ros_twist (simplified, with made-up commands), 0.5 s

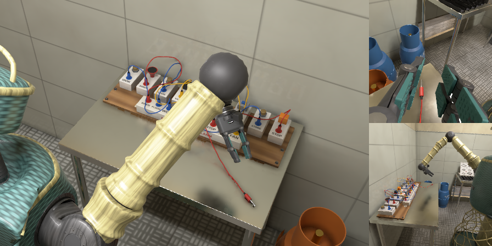R 634 -424 1044, -48 -67 -57, -72 67 -18, 30. Base. Camera -319 -665 2198, 62 30 -72, 47 -88 4

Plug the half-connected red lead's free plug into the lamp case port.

twist: {linear: {x: -0.020, y: -0.079, z: -0.231}, angular: {x: -0.20, y: 0.53, z: 0.35}}
gripper: {position: 0.030}
cmd_vel: {linear: {x: 0.000, y: 0.000}, angular: {z: 0.000}}
